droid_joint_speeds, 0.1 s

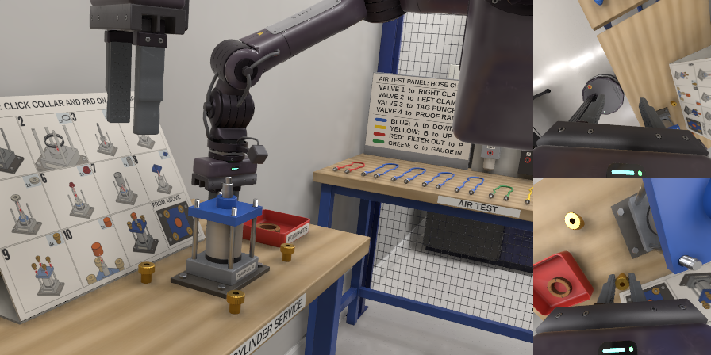R joints 94 23 -124 76 -58 11 -17, 550 -164 50, 1 0 -100, 30 95 0, 23. L joints 147 61 -132 127 -83 25 29, 378 276 292, 0 0 -100, 88 -48 0, 62. Torso joints 786. Base. Camera 26 678 358, 45 -87 -21, -88 -48 8

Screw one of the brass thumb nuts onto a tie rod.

[0.32, 0.03, -0.05, 0.30, -0.10, 0.14, -1.50, 1.00, -0.01, 0.00, -0.01, 0.00, 0.01, -0.01, 0.00, 0.44, 0.004, 0.000, 0.000, 0.00]
